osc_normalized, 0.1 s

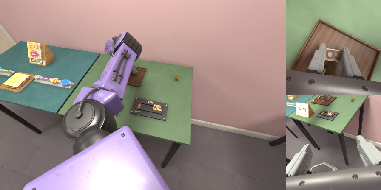R 335 -186 1110, 13 90 -43, 98 -17 -6, 94. L 437 670 884, 51 -31 -81, -53 -85 0, 33. Base. Head 56 52. Camera 92 63 1493, 34 51 -79, 83 -56 0

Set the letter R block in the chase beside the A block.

[0.000, 0.000, 0.000, 0.000, 0.000, 0.000, -1.00, -0.040, -0.140, 0.050, 0.001, 0.000, -0.036, 0.47, 0.000, 0.000, 0.000, 0.000, 0.000]
